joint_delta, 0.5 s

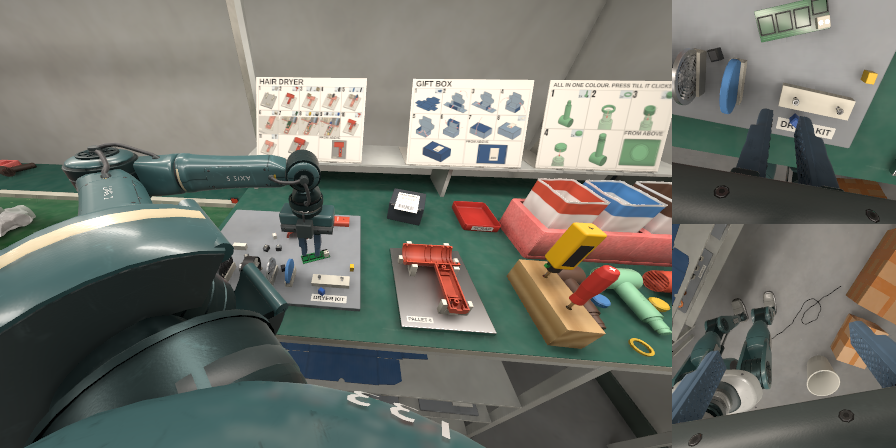R joints 5 119 30 122 -47 100 -138, 281 -307 374, 0 0 -100, 0 -100 0, 110. L joints 106 94 -110 128 -93 87 -104, 307 386 127, 0 0 -100, 67 -75 0, 21. Torso joints 502. Base. Head 47 39. Camera 88 63 521, 53 57 -63, 73 -68 0

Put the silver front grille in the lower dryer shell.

R499502501499500500499500 L534713497510454561306496 B500500500
